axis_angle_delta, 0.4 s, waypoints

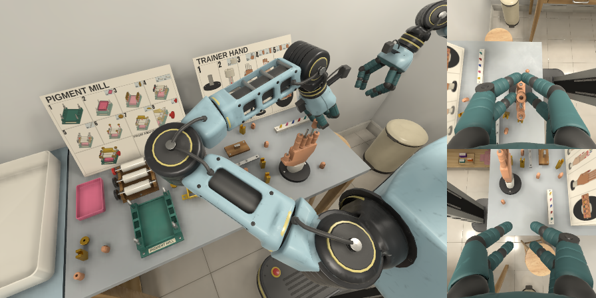R 403 -242 237, 1 50 -87, 100 -2 0, 26, tips 18 -21 131, 19 21 131, -19 21 131, -19 -21 131. L 354 -16 251, -2 -51 -86, -100 3 1, 0, tips 19 6 131, 19 -7 131, -19 -15 131, -19 14 131. Base. Camera 60 401 676, 57 -23 -79, -41 -91 -3

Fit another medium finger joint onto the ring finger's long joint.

right position: 0.0 0.0 0.0; thumb: 0.0 0.0 0.0; index: 0.0 0.0 0.0; middle: 0.0 0.0 0.0; ring: 0.0 0.0 0.0
left position: -0.1 0.0 -0.6; rotation: 0.07 0.15 -0.99 0.2; gripper: 0.0; thumb: 0.0 -0.2 -0.1; index: 0.0 0.4 -0.2; middle: 0.0 0.6 -0.2; ring: 0.0 -0.6 -0.2
base: 0.0 0.0 0.0
